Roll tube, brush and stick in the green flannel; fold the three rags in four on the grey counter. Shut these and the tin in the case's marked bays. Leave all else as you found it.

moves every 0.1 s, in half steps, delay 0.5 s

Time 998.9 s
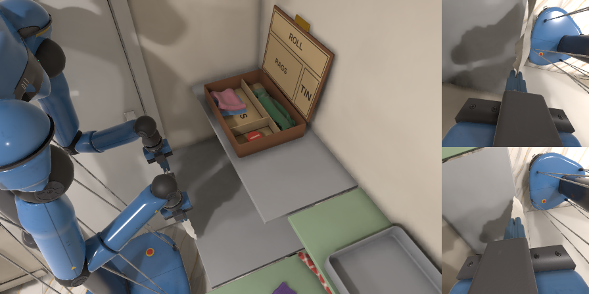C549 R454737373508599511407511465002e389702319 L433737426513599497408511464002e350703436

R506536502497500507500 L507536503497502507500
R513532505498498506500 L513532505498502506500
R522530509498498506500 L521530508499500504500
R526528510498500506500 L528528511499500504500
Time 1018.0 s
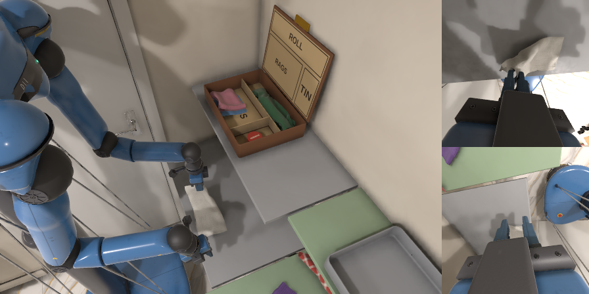C549 R473764351522596515410526466031e381701330 L464767423503600501509501400010e383704433

L499490502503506499500
L500480506503514499500
L500472511503522499500
L502466511503526497500
L501466513505528498500
L501466513505528498500
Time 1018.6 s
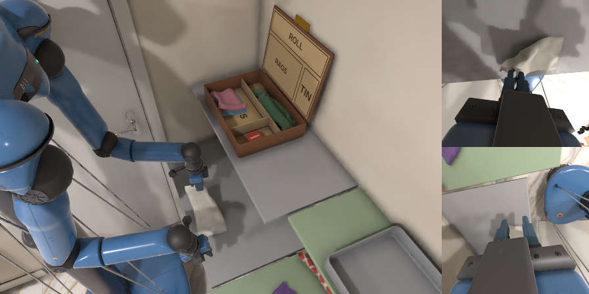C549 R473764351522596515410526466031e381701330 L464766423503600501508501400010e383704433

L501468513503528497500
L501470513503528497500
L501472513505528498500
L501474513505530498500
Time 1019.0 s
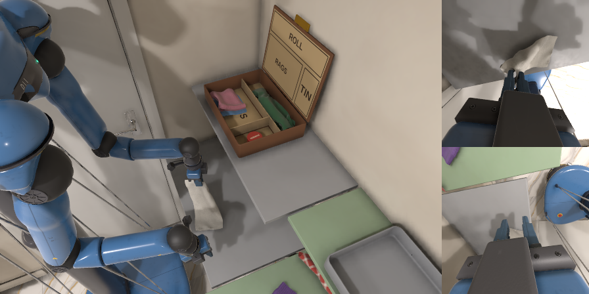C549 R473764351522596515410526466031e381701330 L465760425505600503491503400010e382704433

L500476511503530497500
L500478511503528497500
L502480511505528498500
L502482511505528498500
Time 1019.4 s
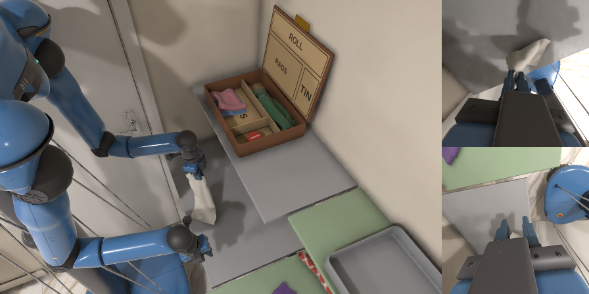C549 R473764351522596515410526466031e381701330 L465753428508600505470507405010e381704433

L501484513505528498500
L499484513505528498500
L500484511507528498500
L500486511507528498500
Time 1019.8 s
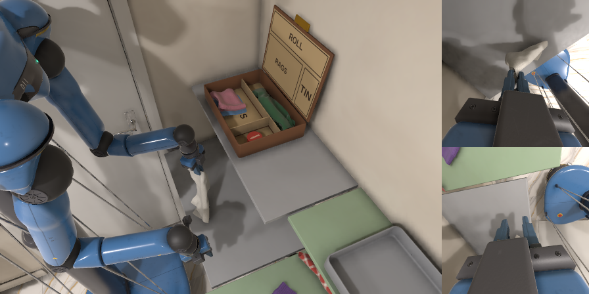C549 R473764351522596515410526466031e381701330 L465748431511599505450510414010e380704433

L499488513507528498500
L499488513505526498500
L500490511505526498500
L500492511507528498500
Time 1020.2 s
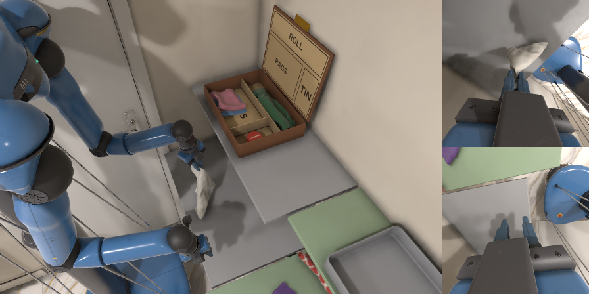C549 R473764351522596515410526466031e381701330 L465744434514599507432515428010e379704434

L501492509507526498500
L500494506505522498500
L500496506503516499500
L500498504503510499500
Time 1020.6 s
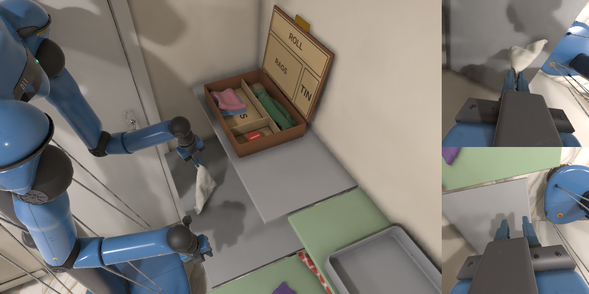C549 R473764351522596515410526466031e381701330 L465741436517598508419519444010e378705434

L499498502501506498500
hold
L500500500500500500500
hold
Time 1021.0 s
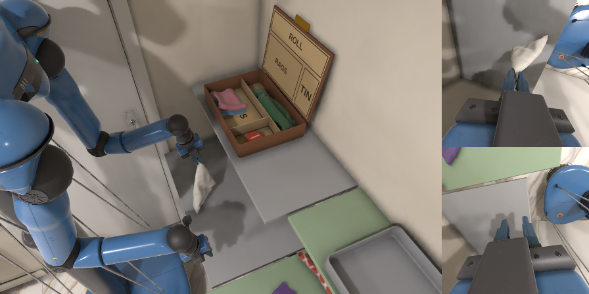C549 R473764351522596515410526466031e381701330 L465740438520598509410522461010e377705434

hold
hold
hold
hold
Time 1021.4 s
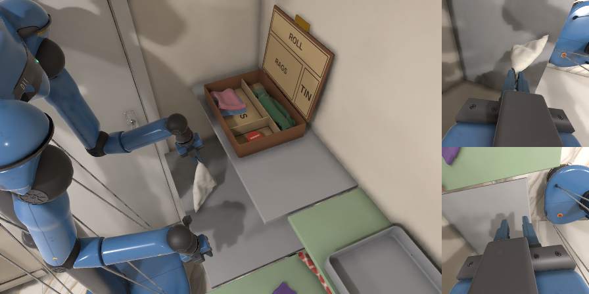C549 R473764351522596515410526466031e381701330 L465740439521597508409523465010e376705434

hold
hold
hold
hold
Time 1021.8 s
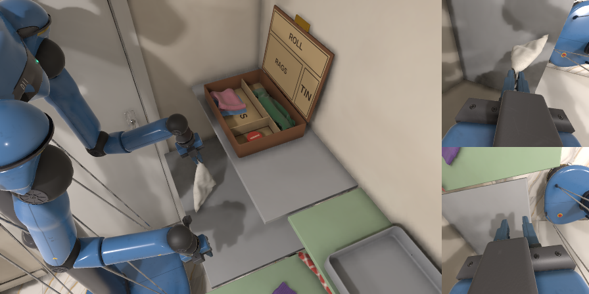C549 R473764351522596515410526466031e381701330 L465740439521597509409523465010e376705434

hold
hold
hold
hold
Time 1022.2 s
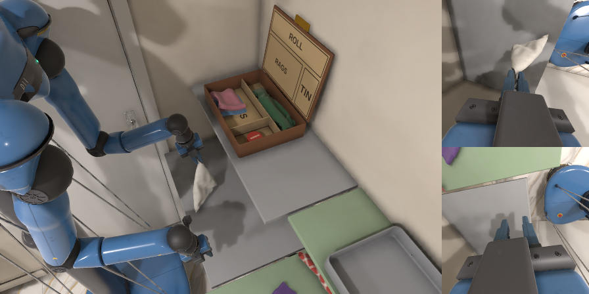C549 R473764351522596515410526466031e381701330 L465740439521597509409523465010e376705434

hold
hold
hold
hold
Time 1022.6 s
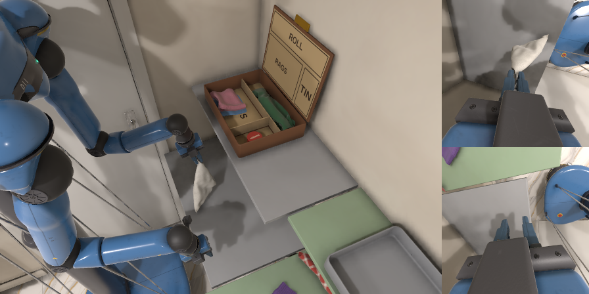C549 R473764351522596515410526466031e381701330 L465740439521597509409523465010e376705434

hold
hold
R500500506505500504500
R501502513512498507500
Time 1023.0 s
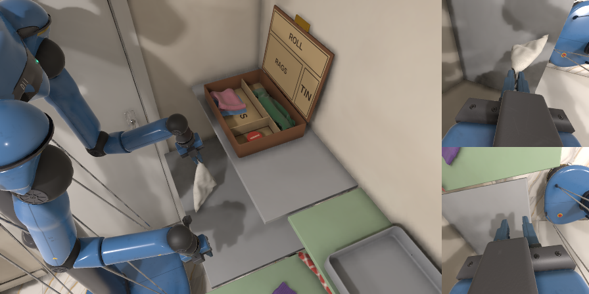C549 R473764351522596515410526466031e381701330 L465740439521597509409523465010e376705434

R502504522519498512500
R504504527522498515503
R503504531524498516500
R504506534526498516500
R503506536526498516500
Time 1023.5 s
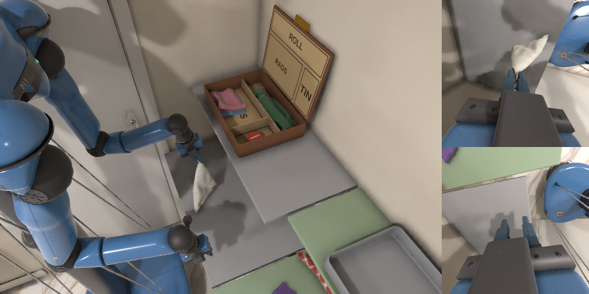C549 R473764352520596518409525466031e382701330 L465740439521597509409523465010e376705434

R503506536526498516500
R503506537526498516500
R504506540527500515500
R504506540525500514503
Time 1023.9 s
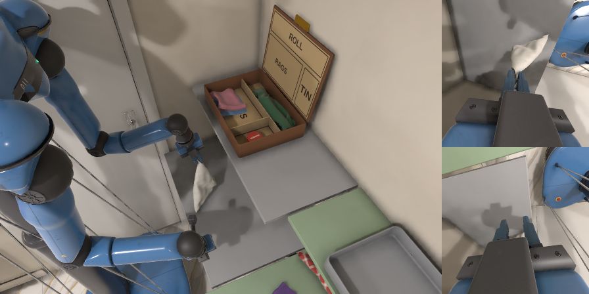C549 R473766358509593535407521469034e387703332 L465740439521597509409523465010e376705434

R506508541524498516500
R505508543526496516500
R504508545527494515504
R506510545525494514500
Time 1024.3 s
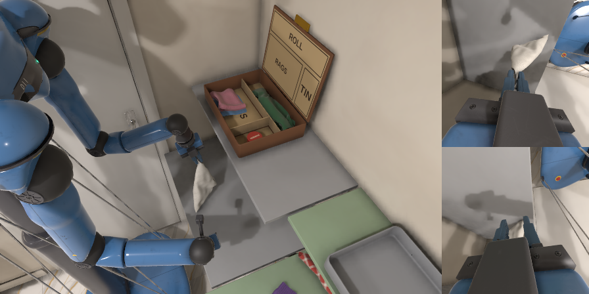C549 R474767366498585553405515471034e396704334 L465740439521597509409523465010e376705434

R505510547525494514500
R505512549527494515500
R506512552527494515500
R507512554525494514500
